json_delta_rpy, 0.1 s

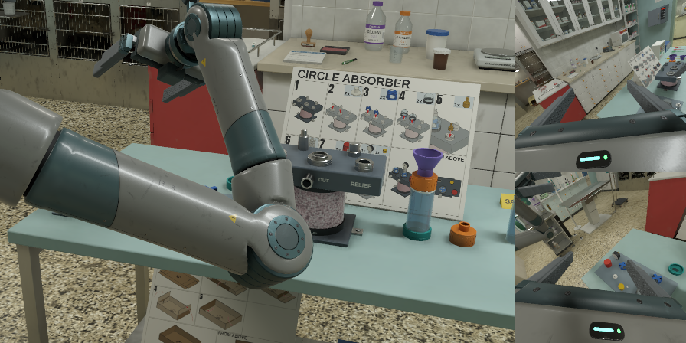R 535 -180 301, 34 80 -49, 71 -56 -42, 128. L 602 182 443, 83 -51 -20, -55 -82 -17, 128. Base. Camera -390 -825 575, 85 37 -37, 41 -91 3

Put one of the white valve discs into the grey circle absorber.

{"right": {"position": {"x": 0.7, "y": 15.6, "z": -5.7}, "rotation": {"roll": -1.4, "pitch": 1.5, "yaw": 0.3}}}
